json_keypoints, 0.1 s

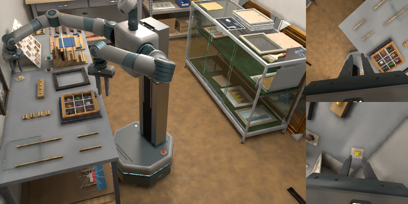R 682 -593 74, 2 -15 -99, 99 11 0, 38. L 436 263 283, 0 0 -100, 64 -77 0, 31. Base. Camera 976 1361 1190, -49 -61 -63, -79 61 2
{"right": {"points": [679.3, -575.2, 192.4, 652.8, -596.5, 73.7, 710.6, -589.9, 73.9]}, "left": {"points": [435.8, 263.5, 402.8, 452.6, 243.9, 282.9, 420.2, 282.9, 282.7]}, "base": [0.0, 0.0, 0.000]}

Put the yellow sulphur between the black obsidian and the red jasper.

{"right": {"points": [679.3, -575.4, 187.8, 652.8, -596.7, 69.1, 710.6, -590.2, 69.3]}, "left": {"points": [435.9, 263.5, 402.8, 452.7, 243.8, 282.9, 420.3, 282.8, 282.6]}, "base": [0.0, 0.1, 0.000]}
